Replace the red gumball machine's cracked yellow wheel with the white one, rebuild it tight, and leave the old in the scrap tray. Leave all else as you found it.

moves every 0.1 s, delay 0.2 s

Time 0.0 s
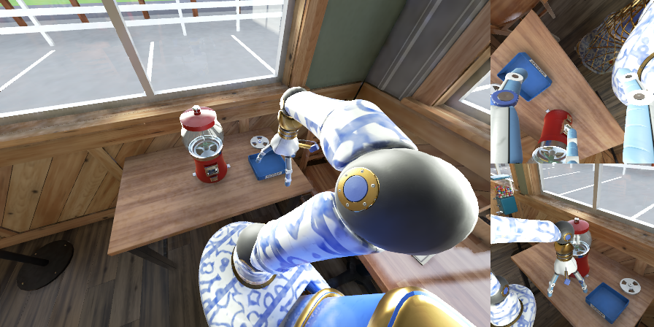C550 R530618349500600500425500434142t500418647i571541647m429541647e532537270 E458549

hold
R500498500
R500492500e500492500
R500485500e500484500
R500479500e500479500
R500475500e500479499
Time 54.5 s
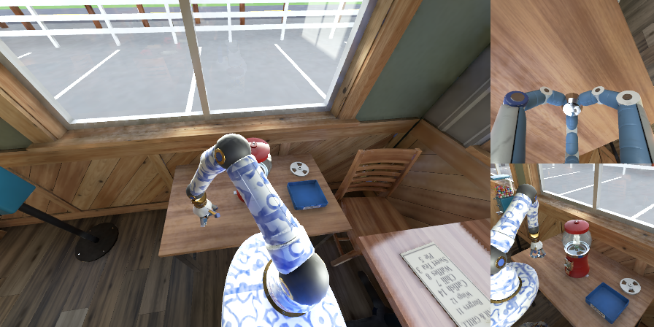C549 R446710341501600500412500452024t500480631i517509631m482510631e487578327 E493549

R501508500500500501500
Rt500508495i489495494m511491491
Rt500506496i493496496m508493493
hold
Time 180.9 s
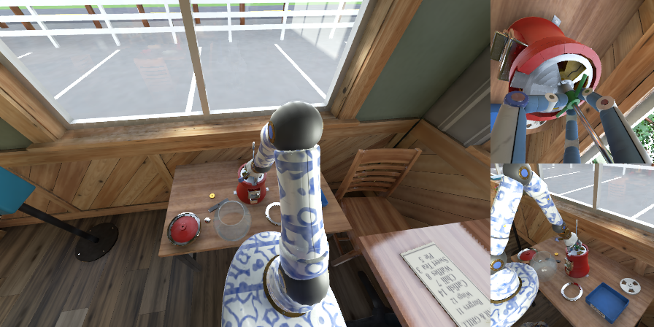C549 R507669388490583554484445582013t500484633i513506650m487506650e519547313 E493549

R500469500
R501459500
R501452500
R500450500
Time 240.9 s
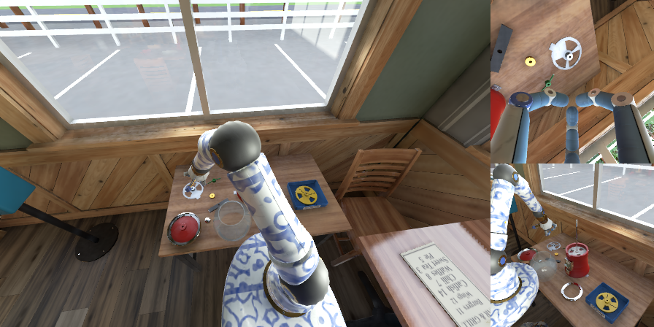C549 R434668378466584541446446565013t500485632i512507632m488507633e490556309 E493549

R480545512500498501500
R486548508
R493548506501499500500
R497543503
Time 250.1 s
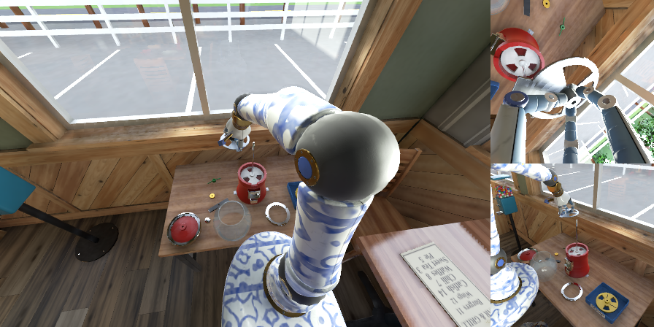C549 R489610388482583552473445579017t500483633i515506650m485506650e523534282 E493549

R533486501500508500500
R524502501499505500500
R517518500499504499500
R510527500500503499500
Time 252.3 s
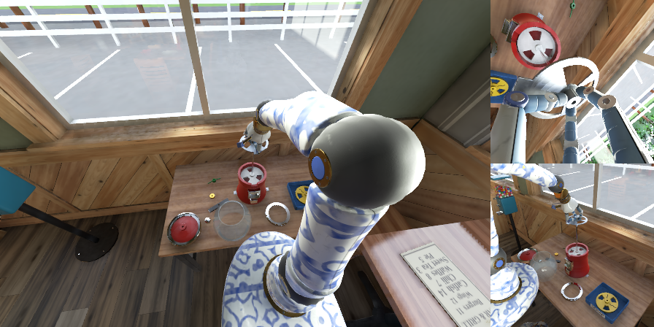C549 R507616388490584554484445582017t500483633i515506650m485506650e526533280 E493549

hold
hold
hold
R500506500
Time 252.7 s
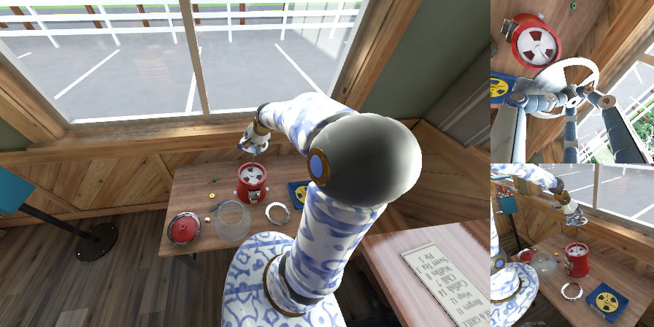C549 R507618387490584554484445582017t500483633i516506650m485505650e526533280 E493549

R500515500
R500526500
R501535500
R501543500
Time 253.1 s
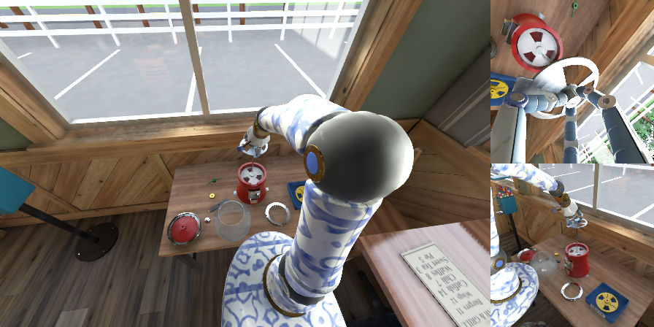C549 R507621388490584554484445582017t500483633i516506650m485505650e525534282 E493549

R500548500
R500549500
R501548500
R501547500
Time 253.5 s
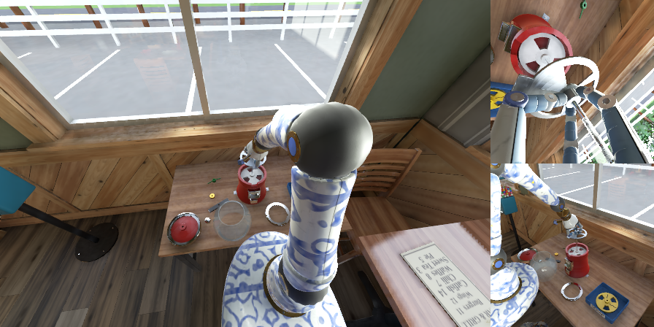C549 R507642388490584554484445582017t500483633i516506650m485505650e523536291 E493549

R500544500500499501500
R500536500500498501500
R500525500500498500500
R500512500
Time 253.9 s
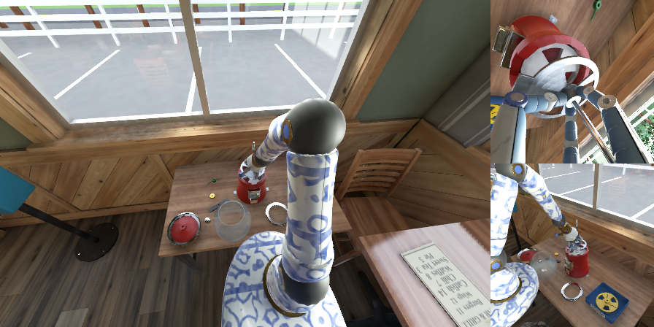C549 R507663388489584554484445582017t500483634i516506650m486505650e524543306 E493549

hold
hold
R500500500
R500501500500498500500
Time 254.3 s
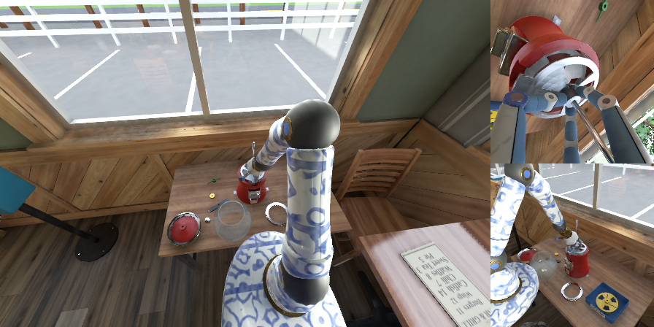C549 R507667388488584554482445582017t500483634i516506650m486505650e526546312 E493549

R500503500500497500500
R500504500
R500504500
R500505500
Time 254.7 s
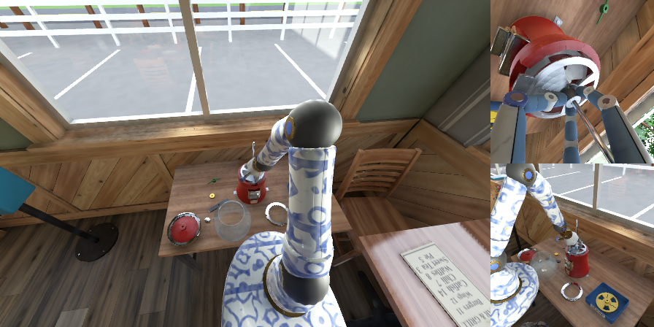C549 R507669388487584553480445581017t500483634i516506650m486505650e527547313 E493549

R500505499
R500505499
R500505500
R500504500
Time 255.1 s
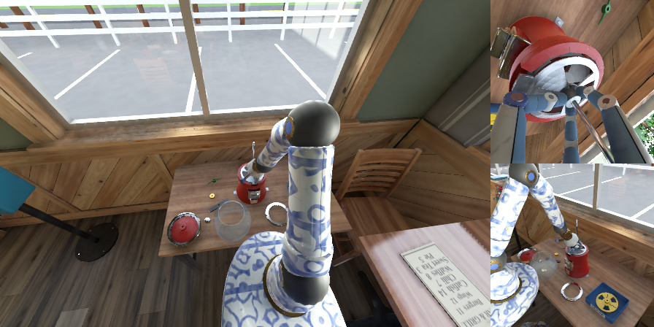C549 R507671388487584553480445581017t500483634i516506650m486505650e528548315 E493549

R500504500e506503505
R500505500e507504505
R501505500e503504504
R500499500
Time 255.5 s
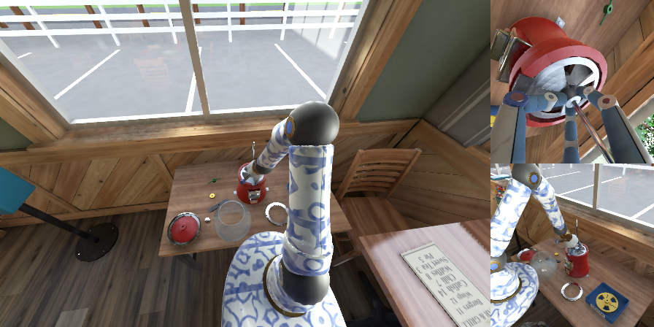C549 R507673388487584553480445581017t500483634i516506650m486505650e529550317 E493549

R500499500
hold
hold
hold
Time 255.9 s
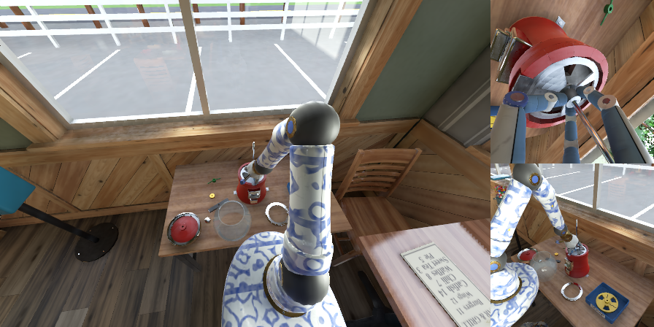C549 R507673388487584553480445581016t500483633i516506650m486505650e529550317 E493549

hold
Rt500499500i493498497m506499497
Rt500501500i512507501m489507501
Rt500501500i510506499m491505499
Rt500501500m491505499
Ri513508500m487507500
Ri511506502m487508502
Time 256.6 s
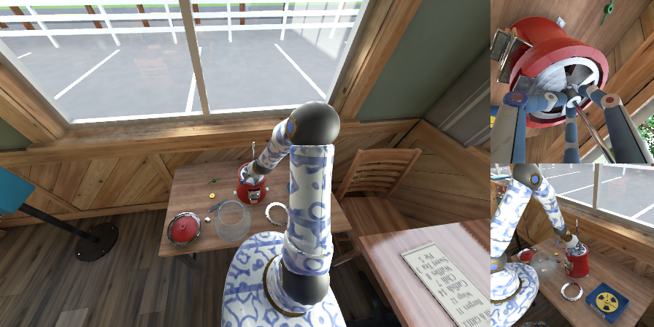C549 R507673388487584553480445581026t500483634i522510650m480509650e529550317 E493549

Ri508504502m490506502
hold
hold
R501495497
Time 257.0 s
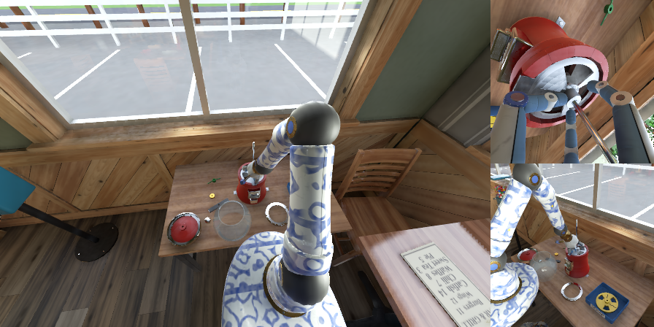C549 R507673388487584553480445581045t500483634i534517651m467516651e529550317 E493549

R502488493
R502483491i500501499m500500499
R503481489i500502498m499502498
R504483485i502504497m499503497
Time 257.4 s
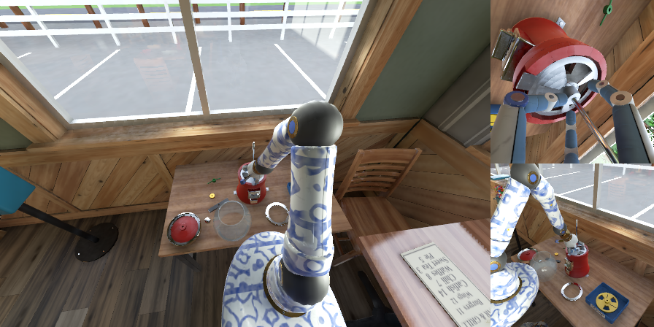C549 R508671386487584553480445581046t500484634i535517652m465517651e529548315 E493549

R505487481i502503497m499503497
R504491484i501502497
R503495489
R501498494m499501499
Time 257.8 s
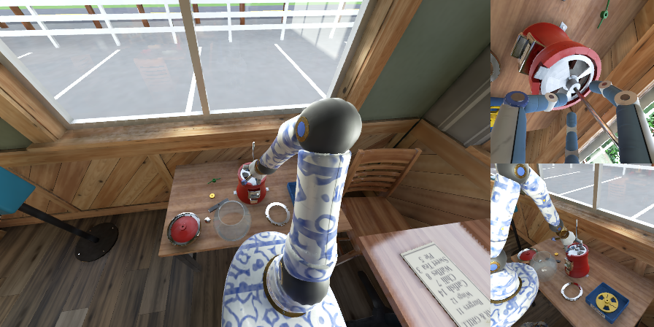C549 R509663380487583553480445581048t500484634i535519649m465519648e530542305 E493549

hold
hold
hold
R501495498t500482504i498499493m503499493
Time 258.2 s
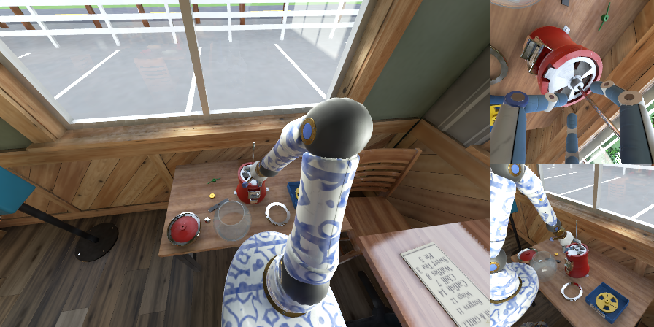C549 R510662377487584553480445581049t500484633i535520647m464520647e531541302 E493549

R501491496500501500500t500487500i493496487m507496487
R498484495500502500500t500492498i493496487m508496487
R494480494500503500500i492496492m508495492
R489485491i491495497m509495497
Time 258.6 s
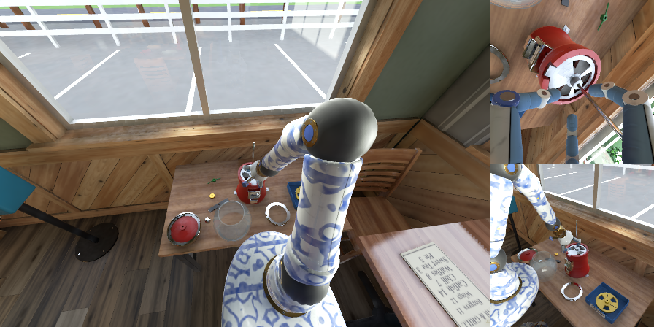C549 R510659376488584553481445581049t500471635i530517638m470517638e531539300 E493549

R483495488500500500500i491495499m509495499
R477508485500497500500t500502500i489494500m511494500
R472516484500495500500t500505500i495497500m509495500
R467521490500492500500t500508500i495497500m505497500
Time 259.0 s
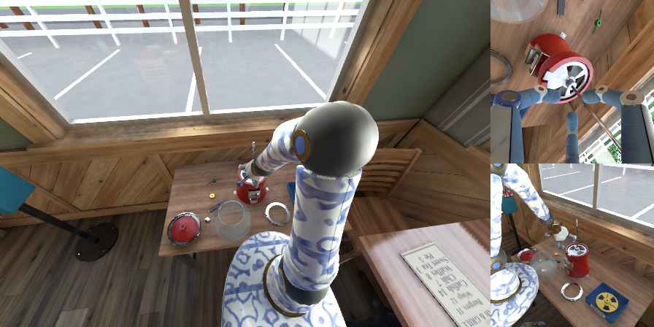C549 R504655371488583554482445582033t500473633i520512633m480512633e525536292 E493549

R464523500500489500500t500508500i498499499m501499499
R463521510500486500500t500504497i491495495m507496495
R462519518500483500500t500500499i498499500m501499500
R464516524500482501500t500504501
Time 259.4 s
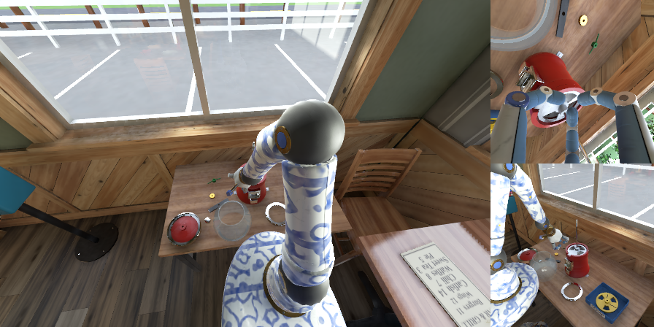C549 R489664369481584552471445578019t500481633i515508633m486508633e520540300 E493549

R466514527500482501500t500503502i502501502m498501502
R467513530500482501500t500504501
R466513533500482501500t500506496i491495494m509495494
R467516535500486501500t500501500i501500500m500501500
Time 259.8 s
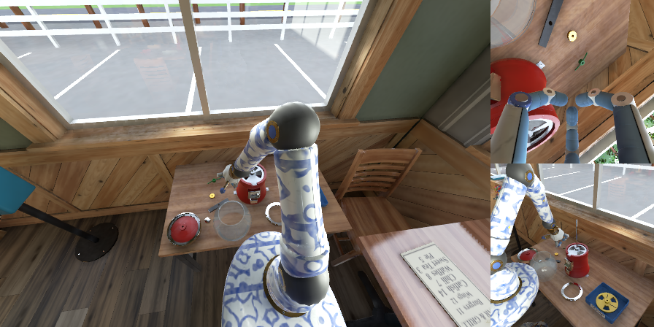C549 R473671379469584545451445568014t500484633i512507633m488507632e519549315 E493549

R468519534501491501500i501501501m499501501
R469525531501497500500
R473531528500503500500
R478538523500509500500
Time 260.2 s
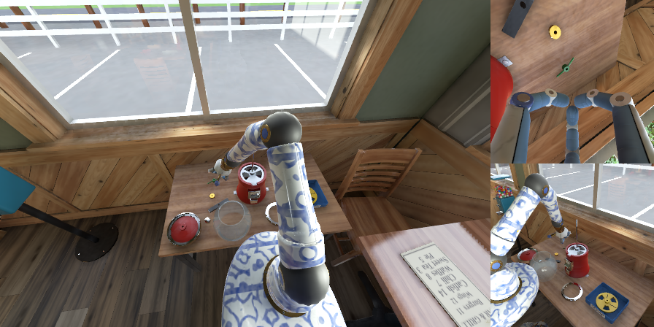C549 R460678392461584538441445559009t500486632i511506631m490506631e517562329 E493549

R483542518501514500500
R490539511501516500500
R495535505501515500500
R499526502501509500500
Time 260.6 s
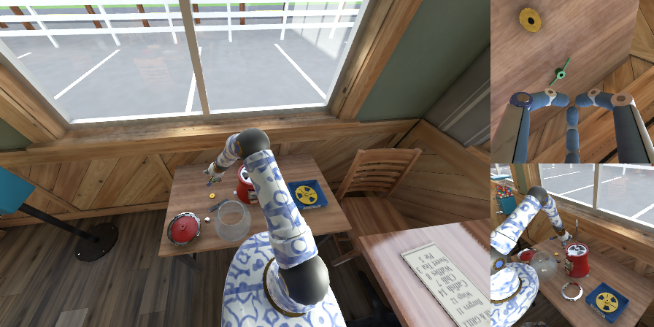C549 R449696402467584543449446567012t500485633i512507633m488507632e501578335 E493549

R501517501
R502508500
R501502500
hold
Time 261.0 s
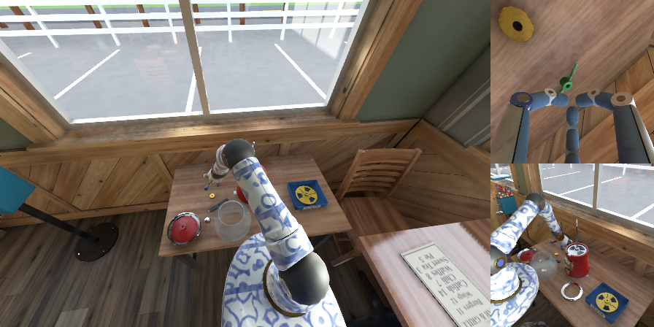C549 R449707403472584547457446572012t500485633i512507633m488507633e491587334 E493549

hold
Ri493496502m507496502
Ri514508508m486508508
Ri518510508m482510508
Ri519510508m481511508
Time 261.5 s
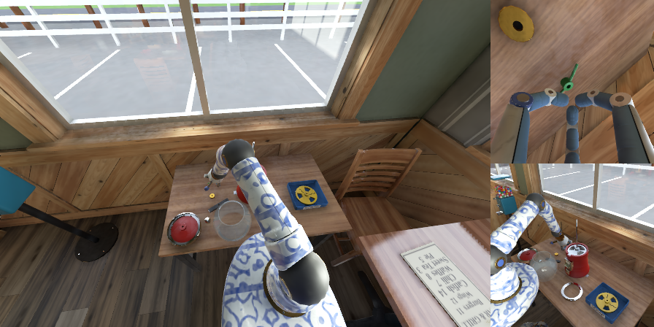C549 R449707403472584547457445572009t500485633i510506634m490506634e491588335 E493549

Ri516509506m484509506
Ri511506504m489506504
Ri509506503m491505503
hold
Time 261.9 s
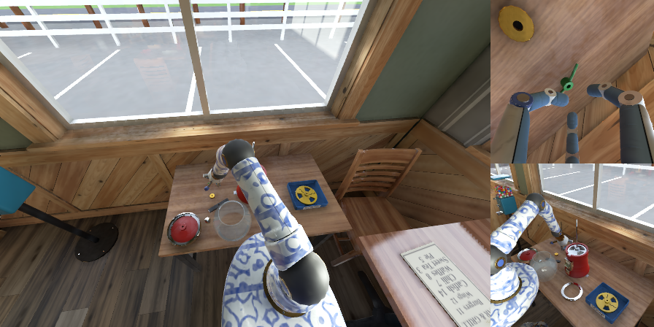C549 R449707403472584547457445572042t500485633i532518644m468518644e491588335 E493549

Ri503502501
hold
hold
R498506503
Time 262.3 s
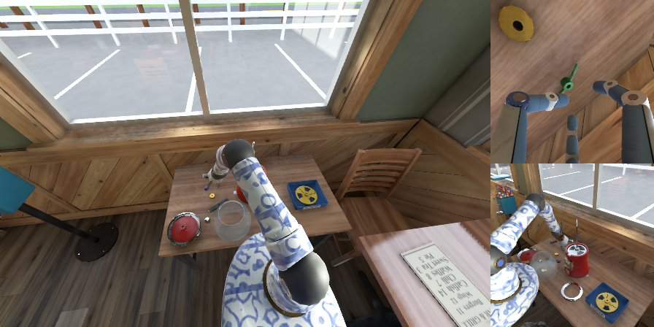C549 R449707403472584547457445572052t500485633i538522646m462522646e491588335 E493549

R497512506500501501500
R497517506
R498519504
R499516502501500500500
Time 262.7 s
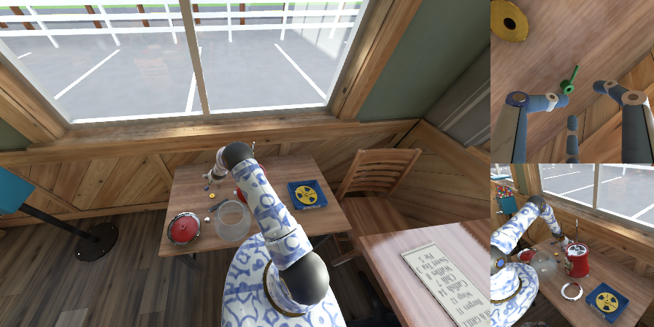C549 R448710405472584547458445572053t500485633i538522646m462522646e491591335 E493549

R500512500
R500507499
R500502500
hold
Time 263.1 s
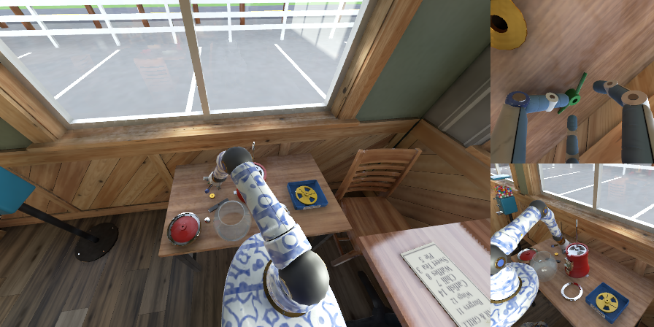C549 R447717405472583548458445572053t500485633i538522646m462522646e490597337 E493549

hold
R500501500
R500503500
R500505500
R501505500
R501505499500500499500
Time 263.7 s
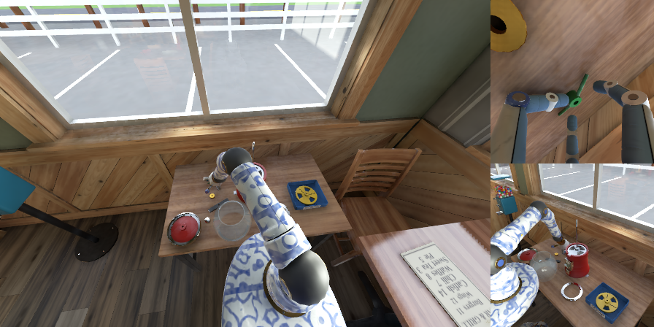C549 R447718406472583548458445572053t500485633i538522646m462522646e490598337 E493549

R500505499
R500499500500500500500
hold
hold
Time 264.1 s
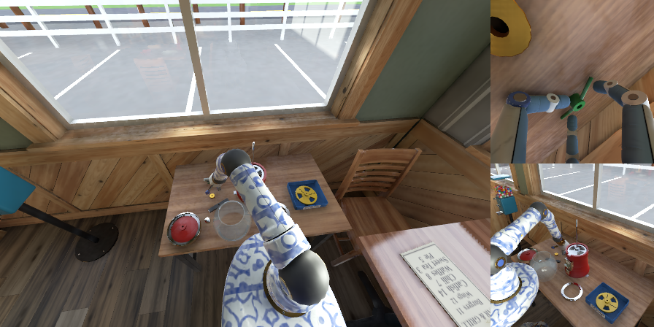C549 R448720406472584548457445572051t500488631i538522646m462522646e489600337 E493549

hold
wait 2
R498499502499500500500
R496498504
hold
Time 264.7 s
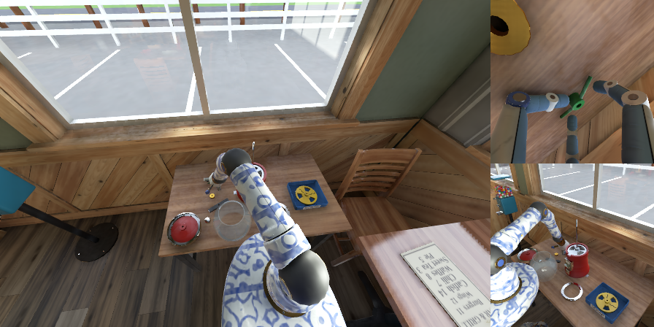C549 R448719406472583548457445572052t500486632i538522646m462522646e489599337 E493549

hold
hold
Ri488492501m512493501
Ri492495504m509495504
Ri491495503m509495503
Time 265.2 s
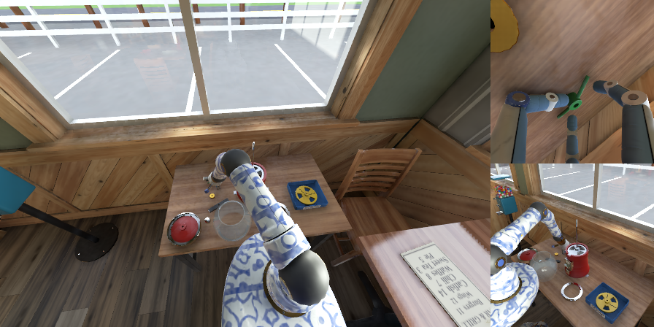C549 R447719406472584547457446572053t500485633i538522646m462522646e489600337 E493549

Ri491495503m509495503
Ri488493501m511493501
Ri487493499m512493499
Ri485491497m514491498
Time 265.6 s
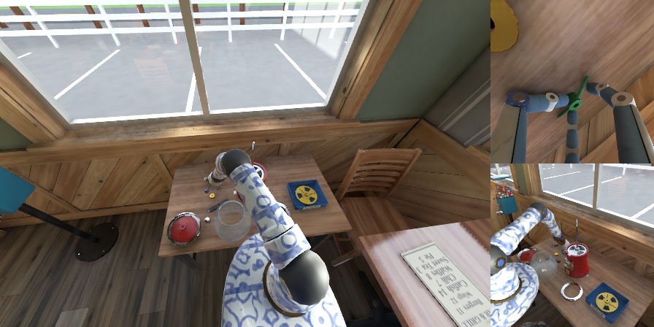C549 R447719406472584547457446572039t500485633i530517650m471517650e489600337 E493549

R500501500i485491495m515491496
Ri485490495m514490496
Ri486490494m514488494
Ri486489493m515487492
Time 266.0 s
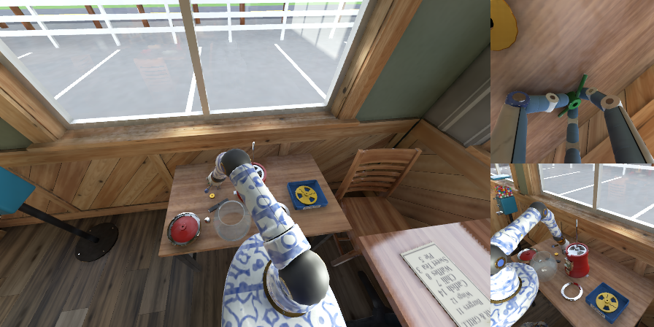C549 R447718407472584547458445572016t500485633i514509649m485510650e489600337 E493549

Rt500501499i485490492
Rt500502499
R501502499
R501499499
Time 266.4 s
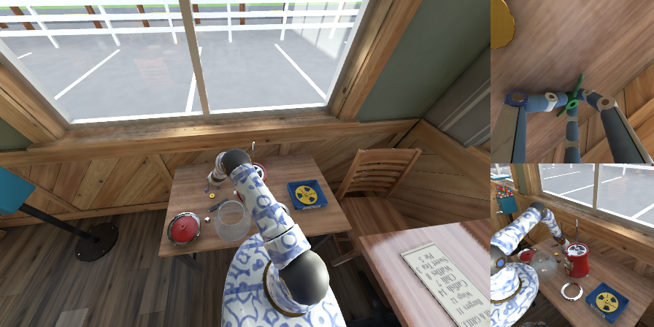C549 R446718407472583548458445572013t500484634i511506649m487507650e489599337 E493549

R501493499
R501484499
R501476499
R503464499m515492492
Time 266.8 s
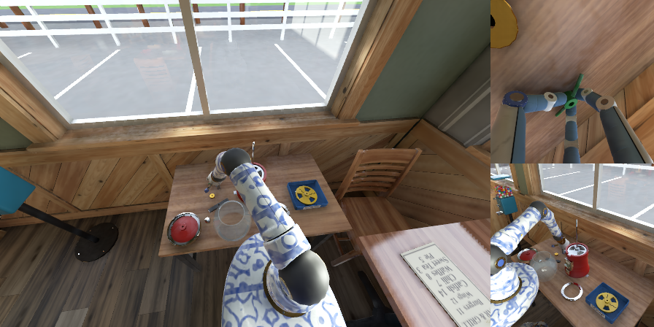C549 R447717407472584547457445572013t500482634i511504648m486505650e489598337 E493549

R506454499500501500500
R511450497
R514449496500502500500
R517450495
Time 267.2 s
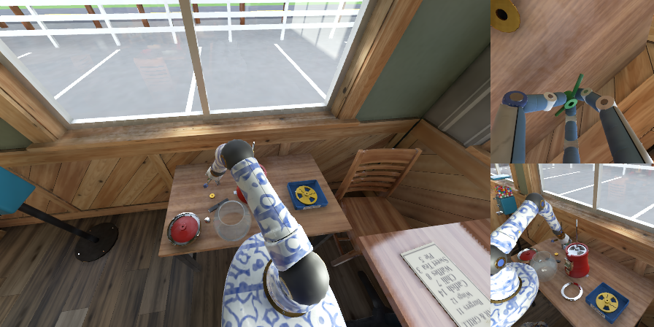C549 R448705406472584547458445572013t500482634i511504648m486505650e491585333 E493549

R519452494499503500500
R522452494499503500500
R523453493500503499500
R525454493500504499500
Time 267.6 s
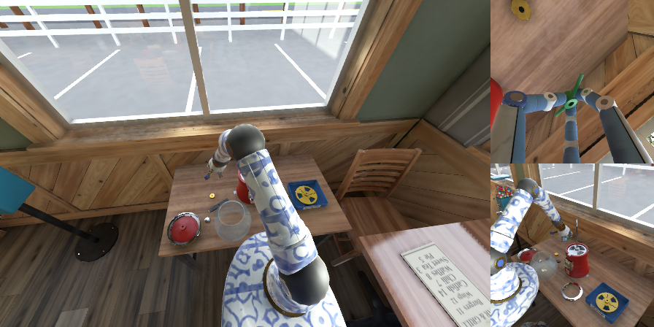C549 R455680404473583548461445574013t500482634i511504648m486505650e497567326 E493549

R526455492500504500500
R527455492499504500500
R526455492499504500500
R526454492500504499500
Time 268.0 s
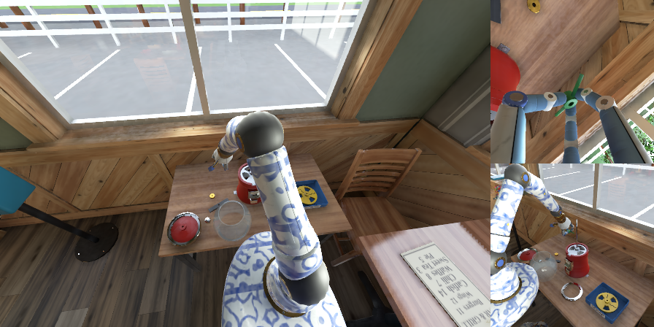C549 R465662401476583550464445575013t500482634i511504648m486505650e505552314 E493549

R527454493500504499500
R527455493500505500500
R527455493500505500500
R526455492499505500500
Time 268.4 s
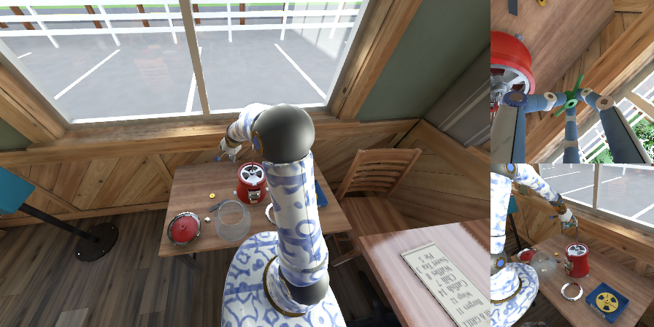C549 R478640397479583551469445577013t500482634i511504648m486505650e512542301 E493549

R526454493499505500500
R526454493500505499500
R528455493500505499500
R528461492500506500500
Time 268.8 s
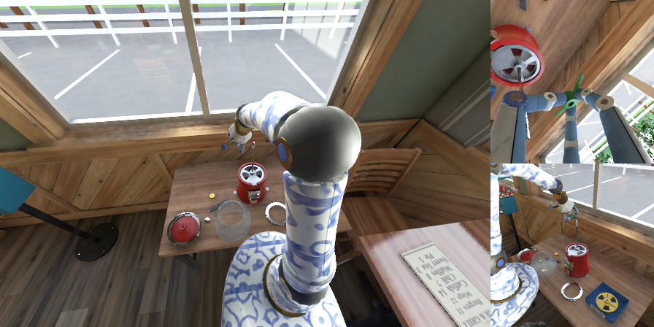C549 R489620393482584552475445580013t500482634i511504648m486505650e520536288 E493549

R528469492500506500500
R523485494500505499500
R517501496500504499500
R511517497
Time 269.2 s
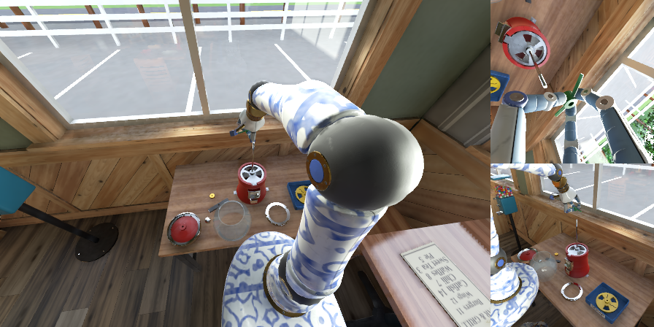C549 R502604389487583554481445581013t500482634i511504648m486505650e526533278 E493549

R507526498500501500500
R503526499500501500500
R501519500
R500510500
